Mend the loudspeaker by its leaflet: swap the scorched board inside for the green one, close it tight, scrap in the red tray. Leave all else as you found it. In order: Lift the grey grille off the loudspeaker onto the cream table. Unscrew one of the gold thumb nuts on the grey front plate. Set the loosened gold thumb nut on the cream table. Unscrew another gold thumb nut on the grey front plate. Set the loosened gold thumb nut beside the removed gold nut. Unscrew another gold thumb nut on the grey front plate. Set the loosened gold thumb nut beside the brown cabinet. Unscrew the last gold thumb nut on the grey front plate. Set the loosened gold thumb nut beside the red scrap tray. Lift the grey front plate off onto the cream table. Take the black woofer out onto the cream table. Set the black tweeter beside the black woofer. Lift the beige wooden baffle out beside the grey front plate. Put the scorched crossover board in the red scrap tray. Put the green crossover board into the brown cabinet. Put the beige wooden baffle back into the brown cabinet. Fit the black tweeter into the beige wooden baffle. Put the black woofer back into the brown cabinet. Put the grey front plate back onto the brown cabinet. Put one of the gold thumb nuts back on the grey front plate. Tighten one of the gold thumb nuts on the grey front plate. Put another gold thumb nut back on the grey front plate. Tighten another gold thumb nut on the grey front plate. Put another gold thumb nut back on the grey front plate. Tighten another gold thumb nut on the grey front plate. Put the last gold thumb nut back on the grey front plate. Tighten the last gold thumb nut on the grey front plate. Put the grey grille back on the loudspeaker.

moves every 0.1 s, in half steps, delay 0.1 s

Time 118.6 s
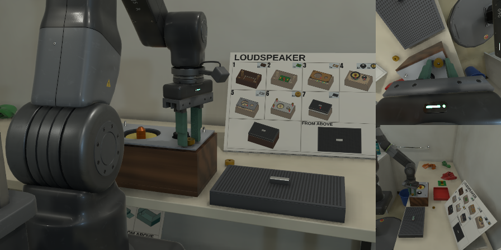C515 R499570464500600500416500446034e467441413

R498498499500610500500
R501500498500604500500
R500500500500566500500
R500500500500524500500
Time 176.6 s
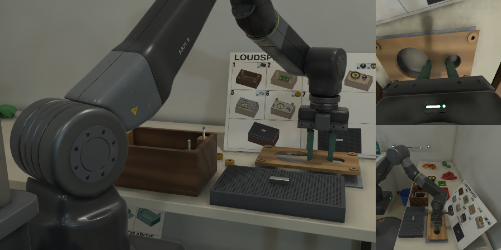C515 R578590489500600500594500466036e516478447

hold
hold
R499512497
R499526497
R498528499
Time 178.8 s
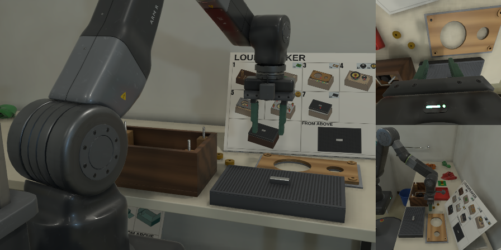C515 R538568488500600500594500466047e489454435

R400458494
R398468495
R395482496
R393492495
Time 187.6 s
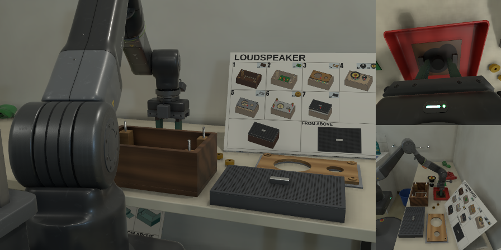C515 R485594538500600500594500466044e464477469

R496450501500500500503
R473440511
R446450525
R420470539
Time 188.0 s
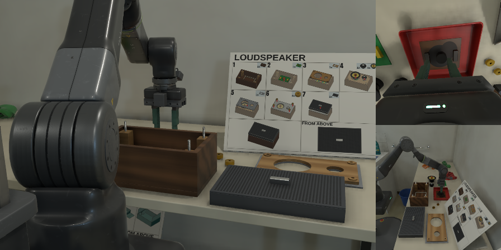C515 R479584541500600500594500466046e461473466

R409490546
R402500548
R402500548
R402498548500498500500
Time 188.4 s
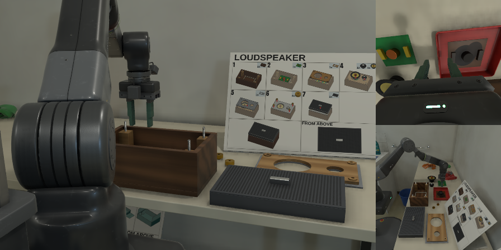C515 R459583552500600500594500466047e450479470

R404498548
R406500547
R412500543
R431498532
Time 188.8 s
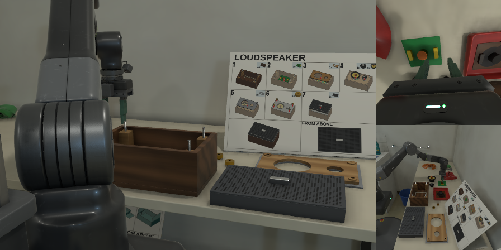C515 R437583563501600500594499467047e440490476

R452498521
R478498509
R493498502
hold
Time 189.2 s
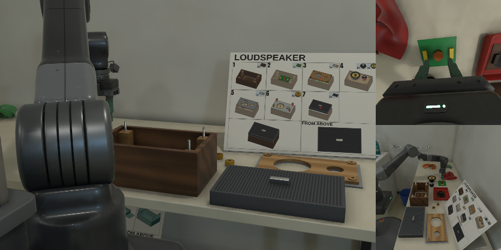C515 R432583565500600500594500467047e436494478

hold
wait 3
R503496497
hold
hold
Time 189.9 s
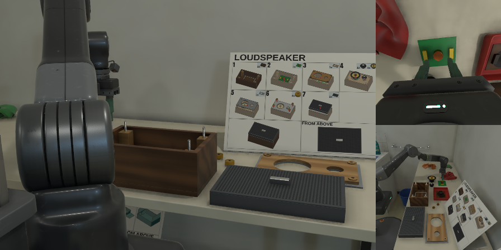C515 R432582565500600500594500467047e436494477

hold
R501516498
R501536498
R501548498
R501544498
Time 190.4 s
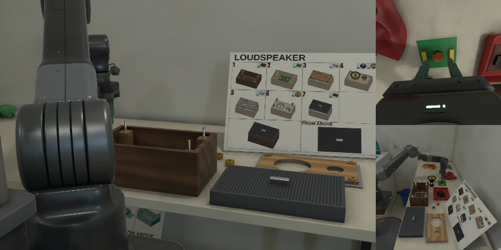C515 R432588565500600500594500467047e436496479

R501534498
R501522498
R501512498
hold
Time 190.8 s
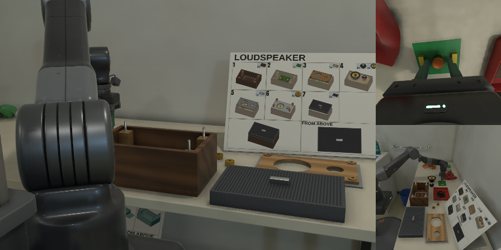C515 R432595565500600500594500467047e436499480

hold
R501496498502500501460
R501498496502500501460
R501498496500500500460
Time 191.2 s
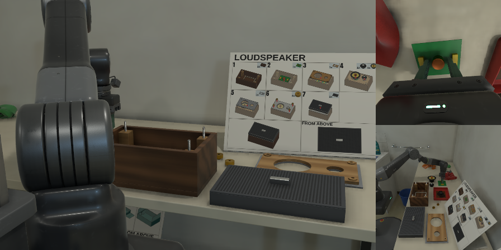C515 R432595565500600501594500467047e436499480

hold
R501498498500500500464
hold
hold
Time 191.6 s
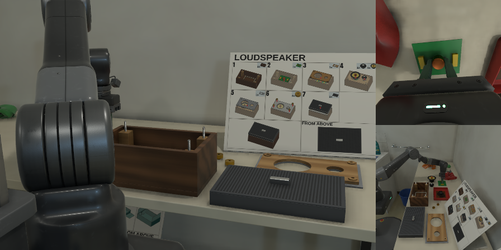C515 R432595565500600500594500467031e436499480

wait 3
R503476499
R503450497
R506422489
R512406479
R522404463
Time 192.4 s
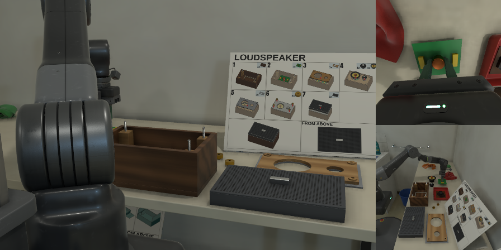C515 R433584564500600500594500467031e437490476

R532416446
R541436428
R548452415
R552460410
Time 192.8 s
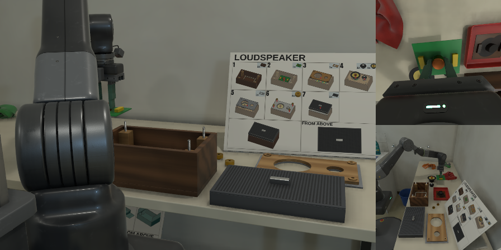C515 R440568552500600501594500467031e442472463

R553462411
R554468409
R555476407
R554486405
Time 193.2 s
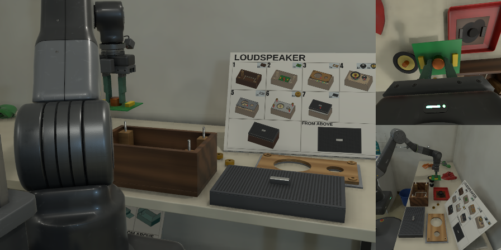C515 R453561530500600501594500467031e449458448

R555494405
R555498405
R555498405
R554498405
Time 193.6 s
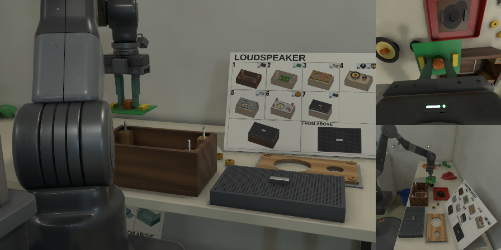C515 R463560513500600501594500467031e454449434

R555498405
R552500408498502499500
R548504415
R539504433
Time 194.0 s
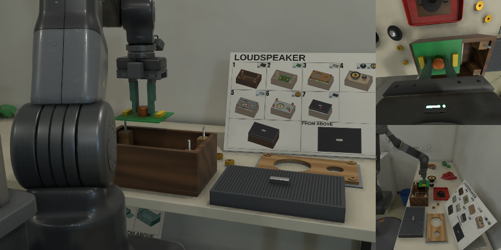C515 R476561491500600500594500466031e459443421

R527504454
R513502477
hold
hold
